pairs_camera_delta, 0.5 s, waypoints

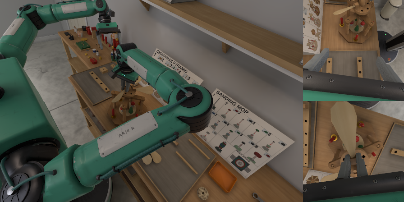R -137 -65 733, -18 65 74, -91 -40 13, 13. L -237 -329 840, 20 94 27, -84 31 -45, 110. Base. Camera 773, 14 -65 -74

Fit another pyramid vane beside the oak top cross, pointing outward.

R: position x=+1 y=+5 z=+5 rotation rx=+0.5 ry=+0.0 rz=+0.0 grip=-13 | L: position x=-1 y=+0 z=+0 grip=+1 | base forward=+0 left=+0 turn_left=+0.0
